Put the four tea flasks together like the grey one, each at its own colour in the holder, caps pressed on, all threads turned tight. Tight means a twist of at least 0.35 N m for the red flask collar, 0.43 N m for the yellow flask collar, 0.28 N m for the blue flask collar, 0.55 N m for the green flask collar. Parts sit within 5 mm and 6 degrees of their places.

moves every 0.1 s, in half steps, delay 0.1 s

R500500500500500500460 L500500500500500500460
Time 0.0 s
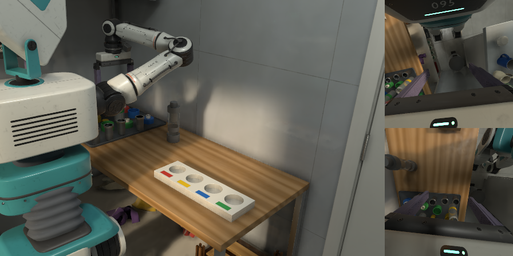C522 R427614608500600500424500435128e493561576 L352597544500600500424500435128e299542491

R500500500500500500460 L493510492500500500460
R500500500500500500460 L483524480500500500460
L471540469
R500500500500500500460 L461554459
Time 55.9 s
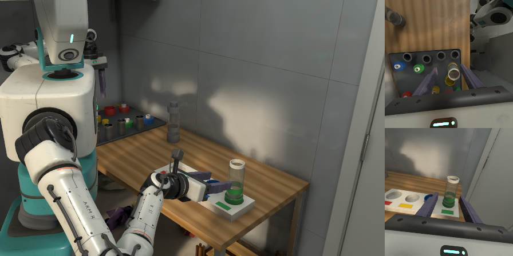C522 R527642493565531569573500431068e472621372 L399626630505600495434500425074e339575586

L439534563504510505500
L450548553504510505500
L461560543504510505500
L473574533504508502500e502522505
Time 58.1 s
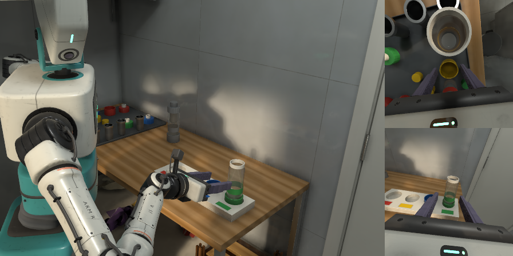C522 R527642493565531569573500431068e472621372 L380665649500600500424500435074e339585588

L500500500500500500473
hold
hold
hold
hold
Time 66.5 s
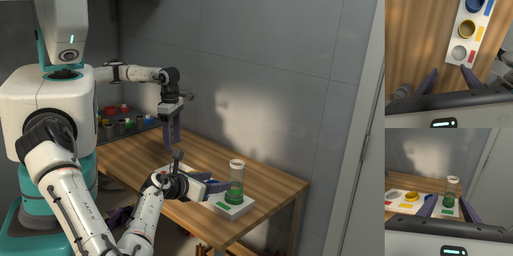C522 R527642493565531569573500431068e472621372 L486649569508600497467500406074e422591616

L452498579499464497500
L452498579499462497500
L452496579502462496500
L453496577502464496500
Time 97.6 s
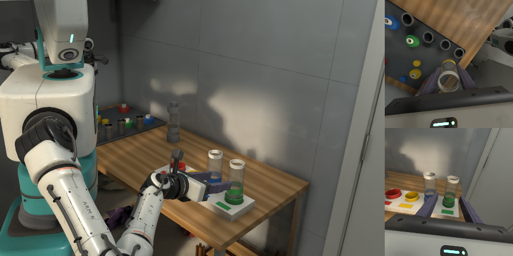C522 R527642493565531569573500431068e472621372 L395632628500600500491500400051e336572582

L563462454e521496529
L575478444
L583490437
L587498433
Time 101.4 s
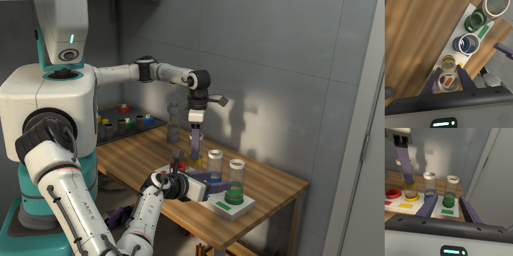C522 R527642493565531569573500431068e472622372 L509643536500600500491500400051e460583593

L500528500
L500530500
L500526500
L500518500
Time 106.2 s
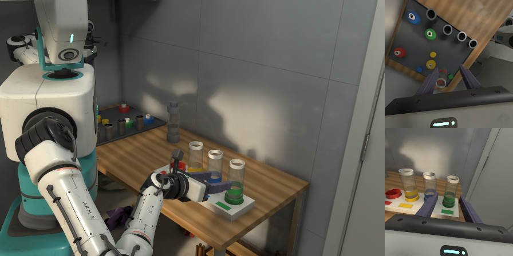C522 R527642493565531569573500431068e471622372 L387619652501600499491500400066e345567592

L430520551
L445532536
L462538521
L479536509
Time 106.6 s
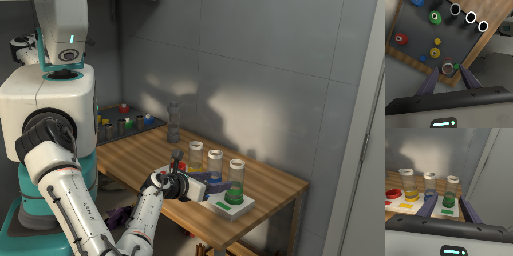C522 R527642493565531569573500431068e472622372 L372623663501600500491500400066e346569594

L491528504
L499516502
hold
hold
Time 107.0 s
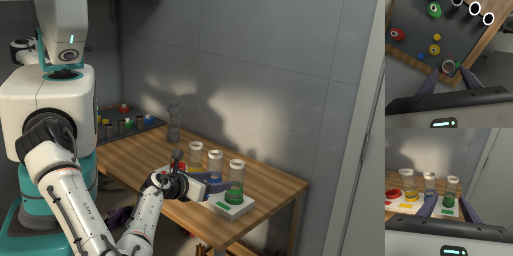C522 R527642493565531569573500431068e472622372 L369629665500600500491500400066e346571594

hold
hold
L500518500
L500540500
L500558500
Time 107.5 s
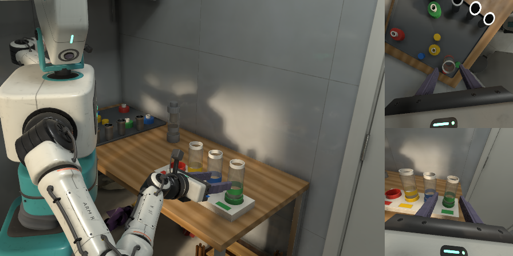C522 R527642493565531569573500431068e472622372 L369631665500600500491500400066e345571594

L500568500e494530499
L502570501
L502566501
L500554500
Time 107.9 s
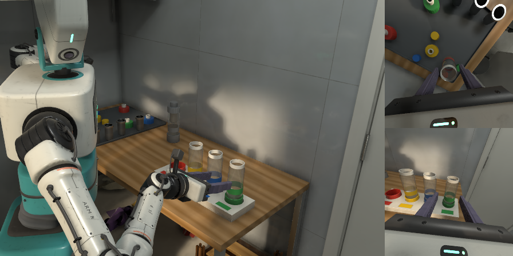C522 R527642493565531569573500431068e471621372 L369645665500600500491500400066e345577594

L500538500
L500520500
hold
L500500500
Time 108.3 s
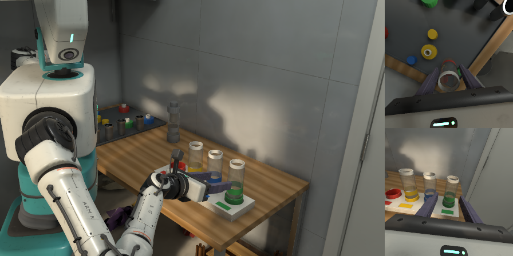C522 R527642493565531569573500431068e471622372 L369654665500600500491500400066e345579594

L500500500500500500473
hold
hold
hold
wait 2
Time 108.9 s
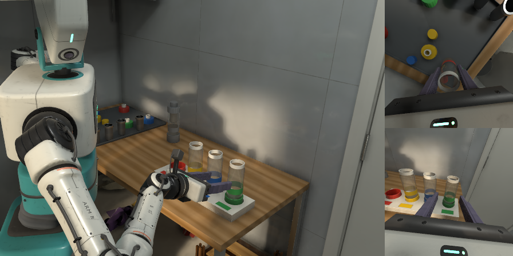C522 R527642493565531569573500431068e471622372 L369654665500600500491500400051e345579594

hold
hold
L509476496
L520452488
L542438472
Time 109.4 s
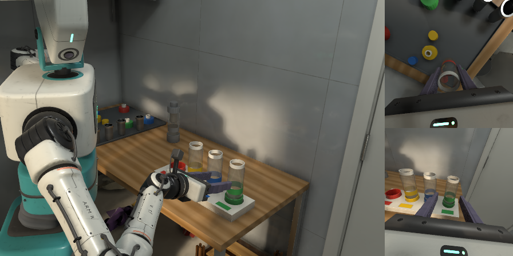C522 R527642493565531569573500431068e471622372 L370650664500600500491500400051e345578594

L562436460e494484490
L575444452e497488494
L581454446e499490497
L584462440
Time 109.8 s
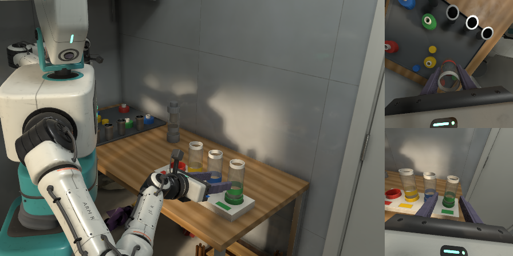C522 R527642493565531569573500431068e471622372 L384638655500600501491501400051e343574592

L583468437
L584474436
L585478434
L586482432e520504522
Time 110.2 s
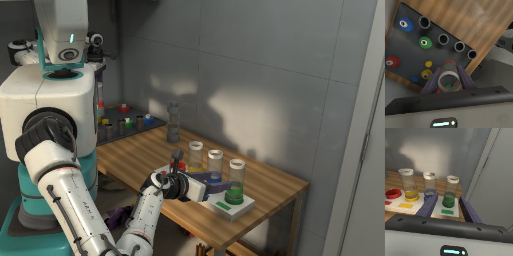C522 R527642493565531569573500431068e471622372 L402631641499600501491501400051e345571593

L584484431
L585486429
L583490429
L583492429
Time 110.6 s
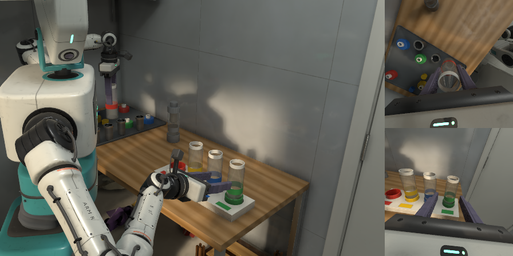C522 R527642493565531569573500431068e472622372 L421628626499600501491501400051e350571598

L581492428e558512544
L580494427e568520547
L580494425
L580496425
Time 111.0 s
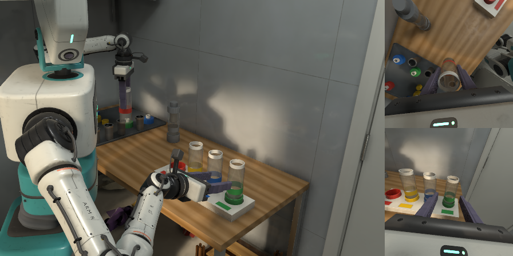C522 R527642493565531569573500431068e471622372 L438626610500600501491501400051e363574608

L579498424
L579498424
L579498424
L578500421
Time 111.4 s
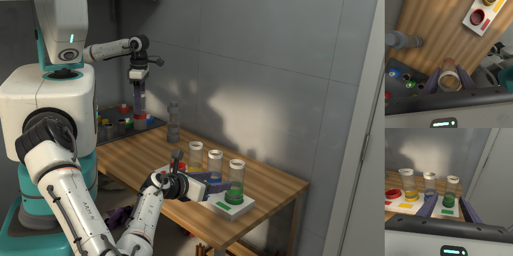C522 R527642493565531569573500431068e471622372 L456626593500600501491500400051e385580617

L576500420
L576502420e622520492
L574504419e614496481
L574504419e603476476
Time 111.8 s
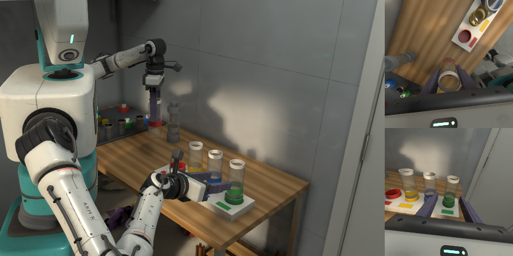C522 R527642493565531569573500431068e472622372 L472626576499600500491500400051e414588618

Re500498500 L574508419e592468472
L569514426e581472466
L561520433e567474468
L546530447e548484473
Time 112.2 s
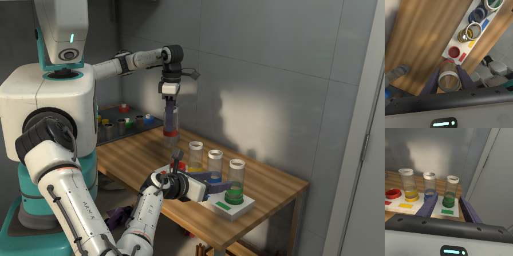C522 R527642493565531569573500431068e472622372 L487629559499600501491500400051e435582611

L532538465e533506481
L517536482e516518491
L506528492e503514499
L501516498e496506503
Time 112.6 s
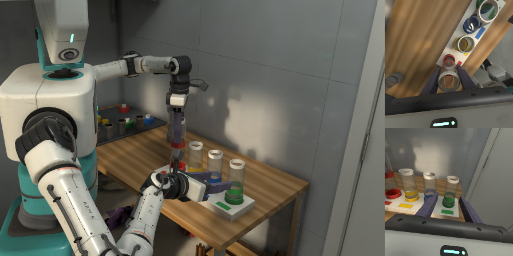C522 R527642493565531569573500431068e472621372 L494636552500600500491500400051e444582607

hold
hold
hold
hold
L500512500
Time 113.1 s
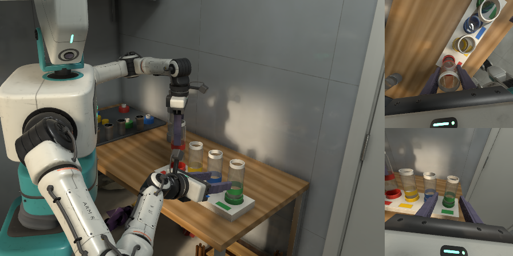C522 R527642493565531569573500431068e472622372 L494637552500600500491500400051e444583607

L500524500
L499526502
L500522500
L498524499
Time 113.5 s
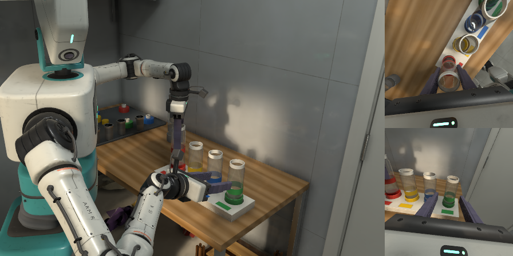C522 R527642493565531569573500431068e472622372 L494642552500600500491500400051e443584607

L500524500
L500528500
L500530500
L500526500
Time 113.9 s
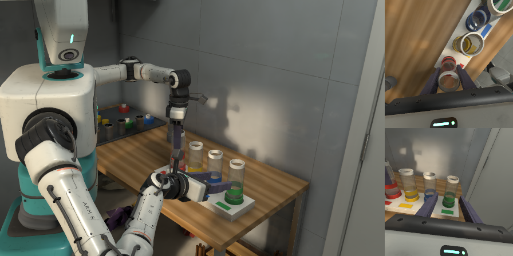C522 R527642493565531569573500431068e472622372 L493648552500600500491500400051e443587607

L500520500
L500510500
hold
hold
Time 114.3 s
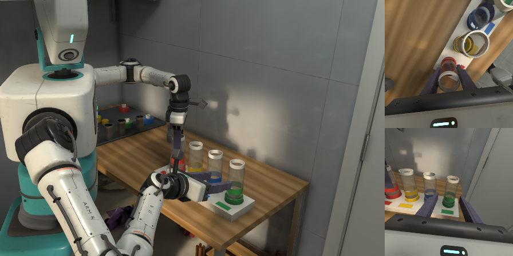C522 R527642493565531569573500431068e472622372 L493651552500600500491500400051e443589607

L500500500500500500515
hold
hold
hold
hold
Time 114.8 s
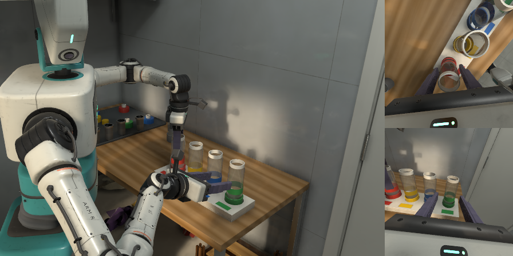C522 R527642493565531569573500431068e472622372 L493651552500600500491500400066e443589607

hold
L483484502
L463470505
L435468511
L412476521
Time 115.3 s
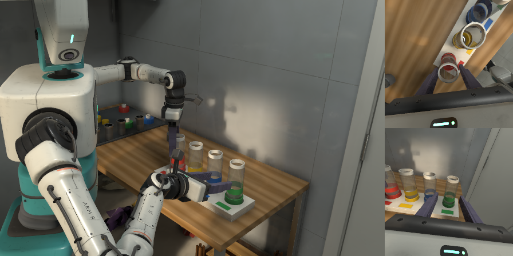C522 R527642493565531569573500431068e472622372 L488647553500600500491500400066e440587609

L402482536
L402484548499500502497
L407486557
L412486564
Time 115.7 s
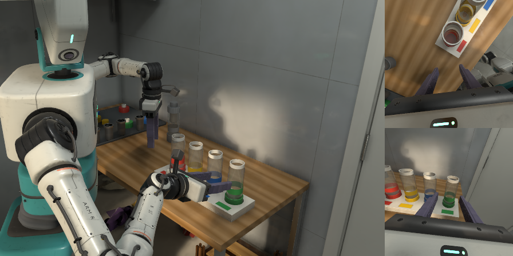C522 R527642493565531569573500431068e472622372 L467643562501600500491500400064e421585617

L417488571
L421488576502500501497
L426488581
L429488582e370494467
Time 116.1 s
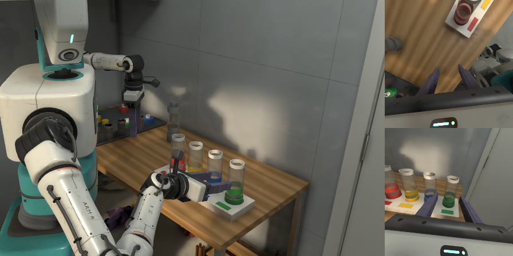C522 R527642493565531569573500431068e472622372 L450640577501600500491500400060e390583618

L432490586e385502457
L437492589
L438494592
L440498593
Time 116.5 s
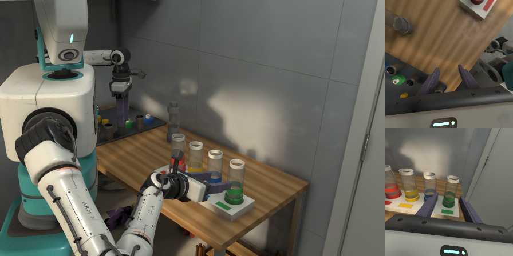C522 R527642493565531569573500431068e472622372 L435638596501600500491500400060e363582609

L440502593e446504460
L441506591
L444514584
L448524577
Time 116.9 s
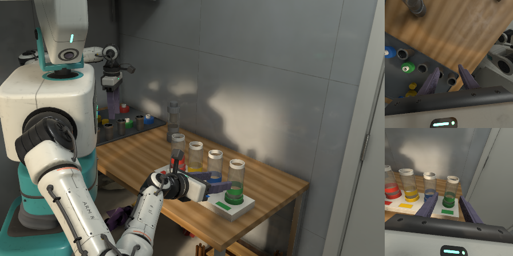C522 R527642493565531569573500431068e472621372 L422639616501600499491500400060e350582600

L459532560e485504485
L471536541
L484534521
L492526507
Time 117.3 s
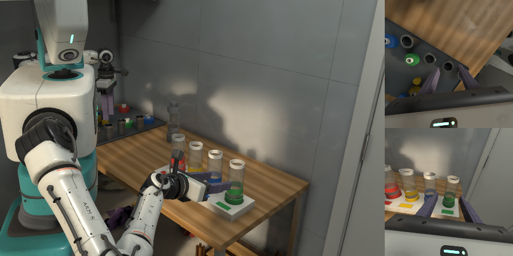C522 R527642493565531569573500431068e472622372 L414646628500600500491500400060e346583596

L497514501
hold
hold
hold
hold
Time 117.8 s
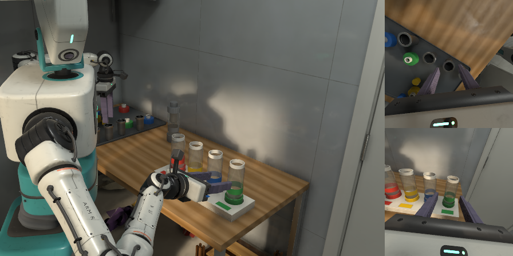C522 R527642493565531569573500431068e472622372 L413649628500600500491500400060e346582595

L502512501
L502526501
L500530500
L500526500
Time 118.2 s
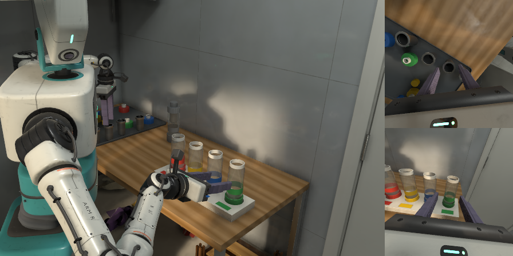C522 R527642493565531569573500431068e472622372 L414652628500600500491500400060e346582595

L500520500
L500516500
hold
hold
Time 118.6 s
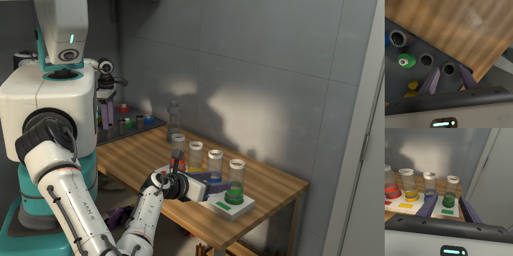C522 R527642493565531569573500431068e472622372 L414656628500600500491500400060e346582596

L500500500500500500472
hold
hold
hold
hold
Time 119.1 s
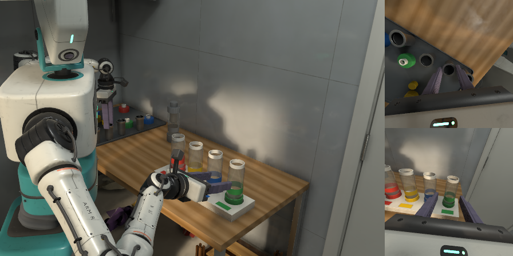C522 R527642493565531569573500431068e472622372 L414657628500600500491500400043e346582596

hold
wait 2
L508476489e502506501
L518454475e503508506
L533446454
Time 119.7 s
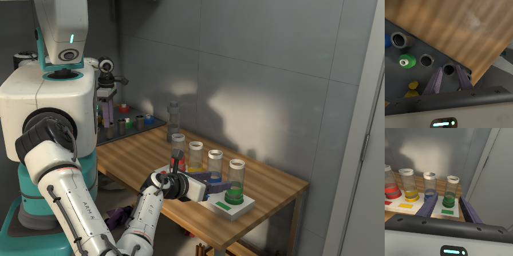C522 R527642493565531569573500431068e472622372 L415653627500600500491501400043e346583596

L546446434
L554450420
L557456415e539504534
L559462414
